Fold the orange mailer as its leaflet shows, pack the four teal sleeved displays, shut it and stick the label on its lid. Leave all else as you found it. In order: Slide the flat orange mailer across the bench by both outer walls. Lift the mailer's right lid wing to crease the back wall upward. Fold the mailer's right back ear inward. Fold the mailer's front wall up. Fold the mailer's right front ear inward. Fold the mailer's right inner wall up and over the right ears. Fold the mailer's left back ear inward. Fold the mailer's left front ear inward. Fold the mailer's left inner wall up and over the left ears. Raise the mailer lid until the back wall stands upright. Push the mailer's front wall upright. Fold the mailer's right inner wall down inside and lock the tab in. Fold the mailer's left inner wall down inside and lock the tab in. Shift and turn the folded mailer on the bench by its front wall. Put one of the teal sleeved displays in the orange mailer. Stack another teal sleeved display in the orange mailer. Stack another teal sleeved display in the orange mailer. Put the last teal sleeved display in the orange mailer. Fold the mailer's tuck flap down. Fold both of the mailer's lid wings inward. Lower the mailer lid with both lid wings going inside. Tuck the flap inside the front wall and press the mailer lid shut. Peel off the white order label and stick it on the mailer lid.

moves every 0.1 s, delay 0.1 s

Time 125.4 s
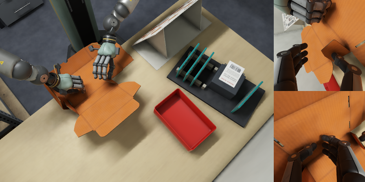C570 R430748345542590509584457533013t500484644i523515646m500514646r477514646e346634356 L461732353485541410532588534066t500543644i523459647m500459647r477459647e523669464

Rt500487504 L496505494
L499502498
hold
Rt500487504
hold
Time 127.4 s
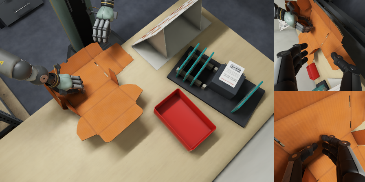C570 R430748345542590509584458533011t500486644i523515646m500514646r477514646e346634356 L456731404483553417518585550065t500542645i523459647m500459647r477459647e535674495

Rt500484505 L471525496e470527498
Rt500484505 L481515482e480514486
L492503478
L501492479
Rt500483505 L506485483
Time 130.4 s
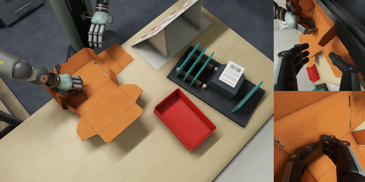C570 R430748345542590509584458533012t500485644i523515646m500514646r477514646e346635356 L457731400488548413511588547055t500536645i523463647m500463647r477463647e531679499

L514528539491486504500
L512538524490486502500
Rt500483505 L511540509490488500500e462524507
L514527494493492499500e478513496
L517511484497496499500e496502491
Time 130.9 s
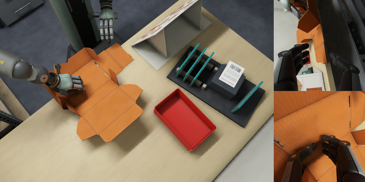C570 R430748345542590509584458533012t500485644i523515646m500514646r477514646e346635356 L465748413507532406497595532058t500539645i523463647m500463647r477463647e516690509

Rt500483505 L516502484
Rt500483506 L511499489
L505499495
Rt500483506
hold
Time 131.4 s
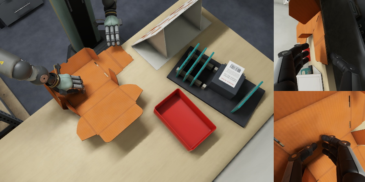C570 R430748345542590509584458533012t500485644i523515646m500514646r477514646e346634356 L471749406510531405497595531058t500539645i523463647m500463647r477463647e518689507

Rt500483505
L501497500
R499505501 L501490500
L500482499
L500474498
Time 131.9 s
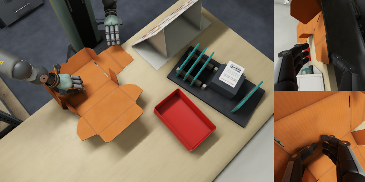C570 R430748345542590509584458533011t500485645i523515646m500514646r477514646e346634356 L471745406510531405497595531058t500539645i523463647m500463647r477463647e520688508

L499469496500501500500t500499500i500501500m500501500r500501500e515491498
L497468493500504500500t500495500i500503500m500503500r500503500e517489494
Rt500483504 L495469490499506500500t500488498i500506499m500506499r500506499e517488493
L492471489499506500500t500478495i500511498m500511498r500511498e514489492
L487473487500506500500t500479495
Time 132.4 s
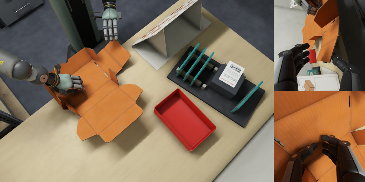C570 R430748345542590509584458533012t500485645i523515646m500514646r477514646e346634356 L468729402503531405499595531045t500531644i523468646m500468646r477468646e528682505

L484475486500506500500t500504501i500499501m500499501r500499501
R498505501t500484504 L482478485500505500500t500507502i500499501m500499501r500499501
L480482484500505500500t500509503
L478484482500505500500t500503501i500502500m500502500r500502500e498498479
L477488480500505500500t500497500e495499476
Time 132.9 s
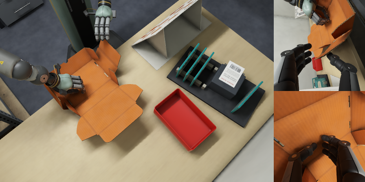C570 R430748345542590509584458533012t500485644i523515646m500514646r477514646e346634356 L459718395494531405502595531043t500531644i523470646m500470646r477470646e528681497

L477493479500504500500t500494499i500502500m500502500r500502500e493500477
Rt500485504 L479496479501503500500t500493499i500502500m500502500r500502500e492501479
L482497480503503500500t500493499i500503500m500503500r500503500e493500479
L487499481505501500500t500493498i500504499m500504499r500504499e494498481
L490500481506500500500t500493498i500505499m500505499r500505499e493497482
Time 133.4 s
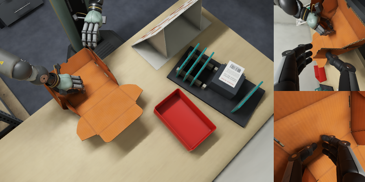C570 R430748345542590509584457533012t500485644i523515646m500514646r477514646e346634356 L448715384488534407504594534033t500525644i523474646m500474646r477474646e523681485

L490502481506500500500t500493498i500505499m500505499r500505499e493498482
L489505483506500499500t500494499i500504499m500504499r500504499
L490508484507500499500t500494500i500504500m500504500r500504500
L490510485508500499500t500494500i500504500m500504500r500504500
L490511486508500499500t500494499i500505500m500505500r500505500
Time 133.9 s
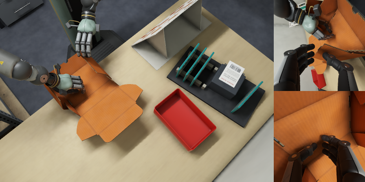C570 R430748345542590509584457533012t500485644i523515646m500514646r477514646e346634356 L442718374489546412506589545018t500516642i523480645m500480645r477480645e518681477

L490513487508500500500t500494498i500506499m500506499r500506499e487502490
L491515489509500500500t500494498i500506499m500506499r500506499e487503491
L492516490510501499500t500498501i500503500m500503500r500503500
L495518493511501499500t500512506i500497502m500497502r500497502
L498519495511500499500t500516507
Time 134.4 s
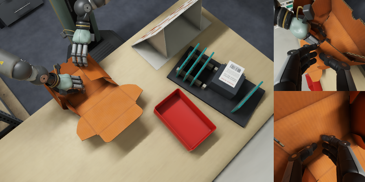C570 R430748345542590509584457533012t500485644i523515646m500514646r477514646e346634356 L437727368490560421507580560003t500507640i523486645m500486645r477486645e510684473

L499516498509500499500t500518506
L500511500506500499500t500515505
L500506501503500500500t500513503
Lt500513503
hold
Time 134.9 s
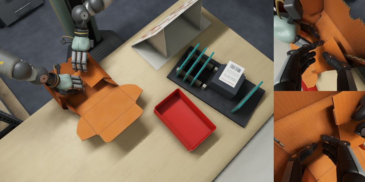C570 R430748345542590509584457533012t500485644i523515646m500514646r477514646e346634356 L436732366491569428508572569018t500518645i523483647m500483647r477483647e505686473

hold
Lt500512502
hold
R498504502500501501500 L500503504t500512502 B500499502
R497504502 L500503504500501499500t500512502 B499498504
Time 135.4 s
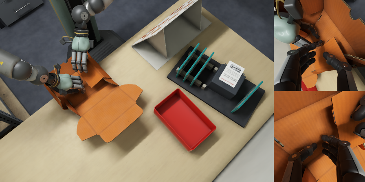C570 R430748345542590509584458533012t500485644i523515646m500514646r477514646e346634356 L436732366491569429508572569019t500519645i523483647m500483647r477483647e505686473

R496504502500501500500 L500503504 B499497506
R495504503500502500500 L499503504500502500500 B498496508
R494504503500503500500 L499503505500502500500 B498494510
R493504504 L499503505500502500500 B498493512
R492504504500503500500 L497504505500503500500 B498492513
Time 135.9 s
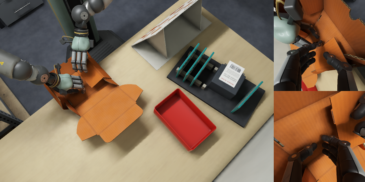C570 R430748345542590509584458533012t500485644i523515646m500514646r477514646e346633353 L436732366491570429508572569020t500521645i523483647m500483647r477483647e502686475

R492504504500503500500 L497504505500504500500 B497491515
R491504505500504501500 L497503506500504499500t500510502 B497490517
R490504505500504501500t500486505 L496503506500504499500 B497490518
R489504505500504500500 L496504506500504500500t500509502 B496489519
R489504505500504500500 L496504506499504500500 B496488521
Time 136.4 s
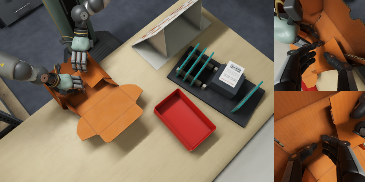C570 R430748345542590509585457532012t500485644i523515646m500514646r477514646e346631347 L436732366491570429508572569021t500521645i523483647m500483647r477483647e498686478

R488505506500505501500 L495503506499505500500 B496488522
R488504506500505501500 L495504506500505500500e504498501 B496487522
R488504506500504500500 L496504506500505500500t500508502 B496487523
R487505506500505500500t500486504 L495503507500505499500 B496487524
R487504506500505501500 L495503507500505499500t500507502 B496487524
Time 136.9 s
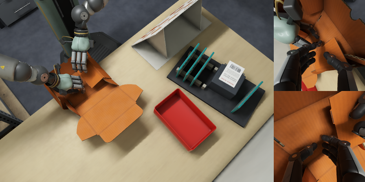C570 R430748345542590509584457533011t500486645i523515646m500514646r477514646e349628339 L436732366491570429508572569021t500521645i523482647m500483647r477483647e492686482

R488504506500505501500 L495503506499505500500 B496486524
R488504506500505500500 L495503506499505500500 B496486523
R488504506500505500500 L496503506500505500500t500507501 B495486523
R488504505500505500500 L496503506500505500500 B495487523
R487504505500504501500 L495503505500505500500 B496488522
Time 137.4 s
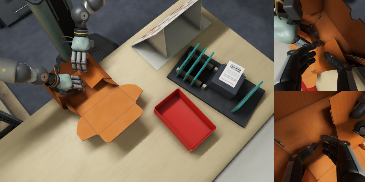C570 R430748345542590509584457532011t500486645i523515646m500514646r477514646e352625330 L436732366491570429508572569020t500521645i523482647m500483647r477483647e486686486

R488504505500504501500 L495503505500505500500t500507501 B497488521
R489504505500504501500t500485503 L496503505499504500500t500507501 B497488520
R489504504499504500500 L496503505499504499500 B496489519
R489504504499504500500 L497503505500504499500t500506501 B496490518
R490504503500504501500 L497503505499503500500 B497491516
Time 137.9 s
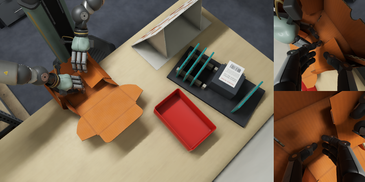C570 R430748345542590509584457533011t500486644i523515646m500514646r477514646e356623322 L436732366491570429508572569020t500520645i523482647m500483647r477483647e480686488

R491503503500503501500t500484504 L497503505499503500500 B498492514
R492503503500502501500 L498503504499503500500 B498493512
R492503502500502501500 L498503504500502500500 B498493511
R492503502499502500500 L499503504500502500500 B498494509
L499503503 B499496507
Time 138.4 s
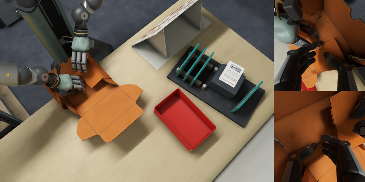C570 R431748345542590510584457532012t500485643i523515646m500514646r477514646e359622317 L436732366491570429508571570020t500520645i523482647m500483647r477483647e477686489

R494503500499501501500t500484505 L500502503499501499500t500506502 B499498505
hold
R497503502 L502503504 B500499501
R497503503 L502503505
R498504503 L502503504 B499498501
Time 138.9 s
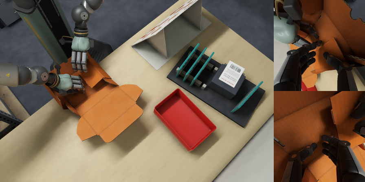C570 R431748345542590509584458533012t500485644i523515646m500514646r477514646e360622316 L437732366491570429508572569019t500519645i523482647m500483647r477483647e476686490

L503503504500501500500 B497498502
R499504503500501500500t500485505 L504503504 B497497502
R499504504 L504503505 B497496502
R500504505 L505503506 B496494503
R501504505501501501500 L505503506499501500500 B495494504
